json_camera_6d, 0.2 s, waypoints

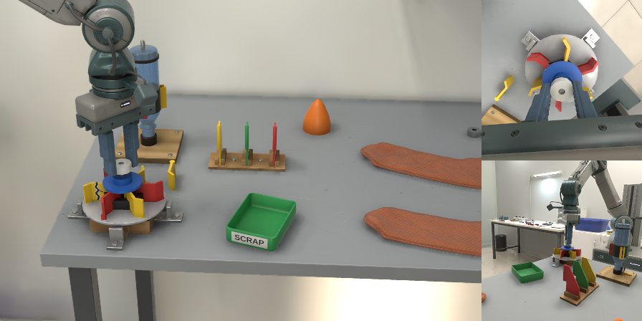R -184 3 1168, 0 87 49, -71 34 -61, 30. Camera 678, 0 -87 -49
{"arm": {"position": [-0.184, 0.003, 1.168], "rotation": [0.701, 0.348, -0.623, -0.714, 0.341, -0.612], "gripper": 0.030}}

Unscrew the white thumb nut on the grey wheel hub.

{"arm": {"position": [-0.185, 0.004, 1.169], "rotation": [0.693, 0.353, -0.629, -0.721, 0.334, -0.607], "gripper": 0.000}}
